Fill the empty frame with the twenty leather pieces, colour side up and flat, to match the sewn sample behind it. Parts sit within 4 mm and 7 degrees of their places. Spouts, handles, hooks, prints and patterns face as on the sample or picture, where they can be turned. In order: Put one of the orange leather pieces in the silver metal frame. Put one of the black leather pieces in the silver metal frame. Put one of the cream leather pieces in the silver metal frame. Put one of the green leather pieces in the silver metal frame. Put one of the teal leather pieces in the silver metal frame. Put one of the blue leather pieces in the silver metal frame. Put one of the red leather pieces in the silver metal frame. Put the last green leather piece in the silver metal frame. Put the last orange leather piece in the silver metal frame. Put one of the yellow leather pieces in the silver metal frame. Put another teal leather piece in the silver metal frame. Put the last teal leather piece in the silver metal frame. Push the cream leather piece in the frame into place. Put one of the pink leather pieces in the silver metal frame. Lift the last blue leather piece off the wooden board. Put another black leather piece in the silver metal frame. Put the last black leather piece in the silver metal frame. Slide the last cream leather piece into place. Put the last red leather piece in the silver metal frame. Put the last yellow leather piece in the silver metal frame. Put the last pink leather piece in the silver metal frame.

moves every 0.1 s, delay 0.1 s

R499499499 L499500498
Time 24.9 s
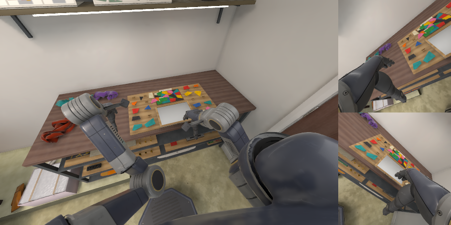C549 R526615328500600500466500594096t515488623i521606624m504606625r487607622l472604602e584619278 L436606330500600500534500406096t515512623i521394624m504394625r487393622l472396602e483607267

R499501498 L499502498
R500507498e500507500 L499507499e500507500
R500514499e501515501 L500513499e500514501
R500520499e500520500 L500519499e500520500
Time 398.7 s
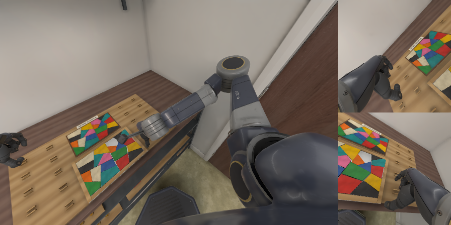C549 R475624319497599489451508587049t517503625i515591625m506544574r490540566l479539559e558545334 L368601289501600500552500415031t516485608i516421608m506457574r490460566l478461559e384541188

R551500515498497493500e550482484
R545506514498498494500e543489484
R538510512498498495500e532494485
R526513508499498496500e519499491
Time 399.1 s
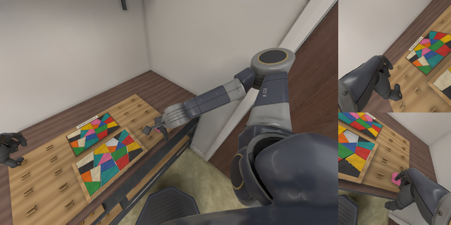C549 R495626326507599486448515584050t515502625i515591625m506544574r490540566l479539559e576540327 L368601289501600500552500415031t516485608i516421608m506457574r490460566l478461559e384541188

R514513504499498497500
R506509501
hold
hold
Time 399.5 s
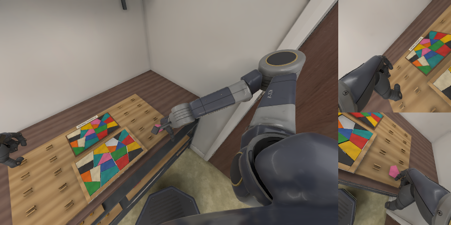C549 R499629327509598486447517583050t515502625i515591625m506544574r490540566l479539559e579541326 L368600289501600500552500415031t516485608i516421608m506457574r490460566l478461559e384541188

hold
hold
hold
R500500500
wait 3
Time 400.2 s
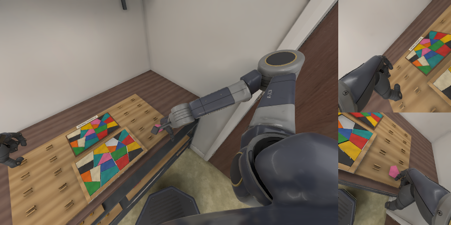C549 R499629327510599486447517583050t515502625i515591625m506544574r490540566l479539559e579541327 L368600289501600500552500415031t516485608i516421608m506457574r490460566l478461559e384541188

R499505499
R498510499
R499510499
R500507500
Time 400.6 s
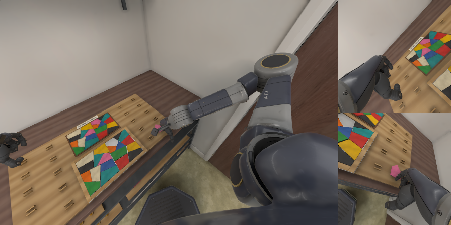C549 R498632327510599486447517583050t515502625i515591625m506544574r490540566l479539559e578543328 L368600289501600500552500415031t516485608i516421608m506457574r490460566l478461559e384541188

R501504499
hold
hold
R500500500
R497500503
